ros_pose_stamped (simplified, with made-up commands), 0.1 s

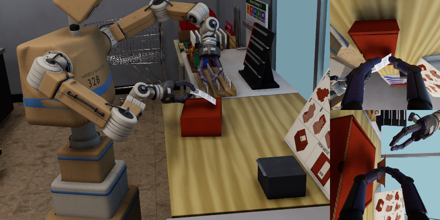R 444 122 152, 74 65 -17, 20 2 98, 0, tips 0 -6 145, 0 5 146. L 504 230 170, 5 -50 -87, 100 9 0, 15, tips 0 16 146, 0 -16 147. Base. Camera 734 -1489 669, -23 91 -34, 97 22 -7
right_pose: {position: {x: 0.4440, y: 0.1224, z: 0.1516}, orientation: {x: 0.356, y: 0.676, z: 0.602, w: 0.232}}
right_gripper: {position: 0.0000}
right_thumb: {thumb_x: 0.0000, thumb_y: -0.0060, thumb_z: 0.1449}
right_index: {index_x: 0.0000, index_y: 0.0053, index_z: 0.1457}
left_pose: {position: {x: 0.5036, y: 0.2303, z: 0.1697}, orientation: {x: 0.651, y: 0.713, z: -0.175, w: 0.192}}
left_gripper: {position: 0.0155}
left_thumb: {thumb_x: 0.0000, thumb_y: 0.0163, thumb_z: 0.1458}
left_index: {index_x: 0.0000, index_y: -0.0158, index_z: 0.1468}
base: {forward: 0.0000, left: 0.0000, turn_left: 0.000}

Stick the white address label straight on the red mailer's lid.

right_pose: {position: {x: 0.4453, y: 0.1225, z: 0.1450}, orientation: {x: 0.362, y: 0.680, z: 0.597, w: 0.225}}
right_thumb: {thumb_x: 0.0000, thumb_y: 0.0071, thumb_z: 0.1383}
right_index: {index_x: 0.0000, index_y: -0.0160, index_z: 0.1343}
left_pose: {position: {x: 0.5049, y: 0.2177, z: 0.1652}, orientation: {x: 0.651, y: 0.713, z: -0.174, w: 0.191}}
left_thumb: {thumb_x: 0.0000, thumb_y: 0.0165, thumb_z: 0.1459}
left_index: {index_x: 0.0000, index_y: -0.0162, index_z: 0.1469}
base: {forward: -0.0002, left: 0.0001, turn_left: 0.000}
